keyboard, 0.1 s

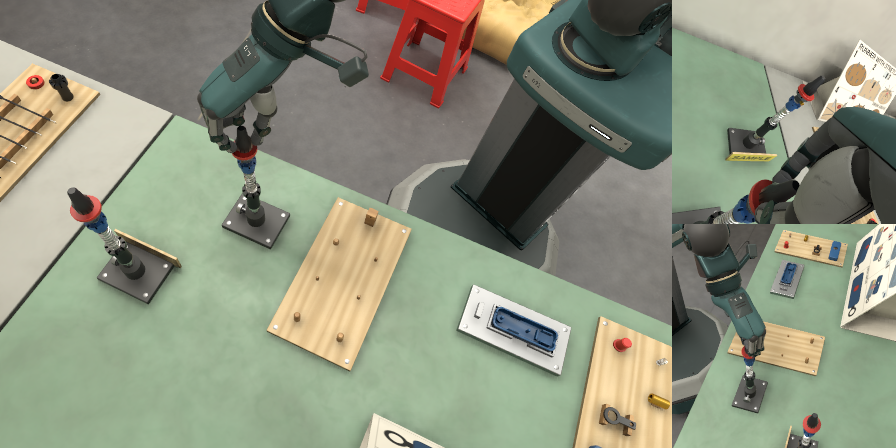R -82 497 372, 0 100 0, -92 0 -40, 8, tips 15 31 125, 15 64 125, 6 45 69. Camera 718, 6 89 46, 100 -7 0

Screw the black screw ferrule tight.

> z4 thumb -5 0 0 index 4 -1 0
